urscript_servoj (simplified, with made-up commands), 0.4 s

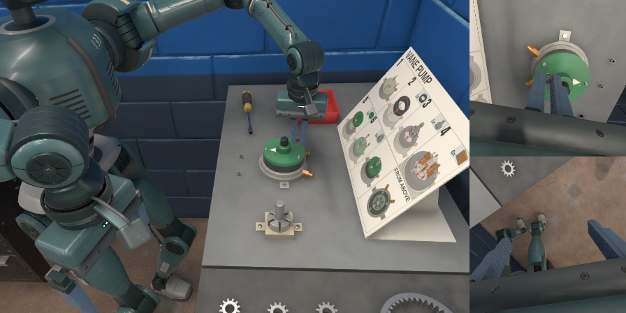R joints -25 128 31 116 -59 76 -139, 385 -287 245, 0 0 -100, 0 -100 0, 110. L joints 109 36 -120 86 107 -72 145, 523 207 127, 0 -1 -100, -98 -19 0, 9. Torso joints 428. Base. Camera 639 -440 636, -31 69 -66, 93 37 -6
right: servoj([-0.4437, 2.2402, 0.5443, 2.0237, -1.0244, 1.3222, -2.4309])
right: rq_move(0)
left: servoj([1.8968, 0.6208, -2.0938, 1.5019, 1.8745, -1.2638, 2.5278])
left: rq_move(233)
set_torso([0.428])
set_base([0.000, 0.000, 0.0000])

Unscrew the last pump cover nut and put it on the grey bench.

left: servoj([1.9280, 0.7055, -2.0718, 1.6938, 1.8242, -1.2778, 1.9123])
left: rq_move(254)
set_base([0.000, 0.000, -0.0001])
